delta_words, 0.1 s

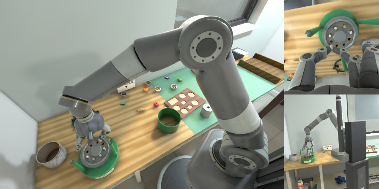R -233 584 282, -1 100 -1, -96 -1 -28, 4, tips 0 -14 175, 30 95 177, 0 13 177, -30 95 176. Camera 767, -3 72 69, 100 4 0

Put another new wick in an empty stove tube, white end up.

R right 1 down 4 tipaway 0 close 4t500510496i500500500m500484493r500500500
